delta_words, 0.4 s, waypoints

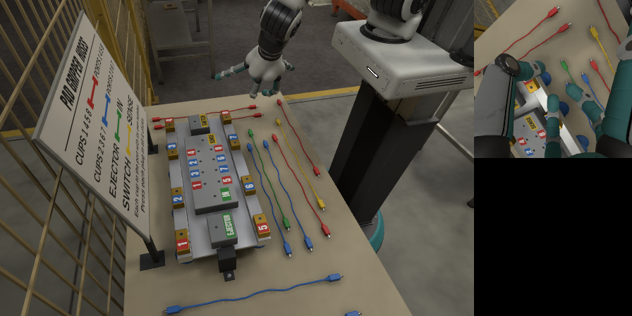R 67 465 733, -11 90 41, 23 43 -87, 39, tips 0 -29 147, 113 -37 129, 15 22 146, -15 22 146, -113 -37 129. Base. Camera 668, 1 73 69, 100 -1 0

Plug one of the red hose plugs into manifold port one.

R right 16 down 28 tipaway 5 tipleft 2 close 6t500504498i498500501m498496498r502496498l502500501 B500500500
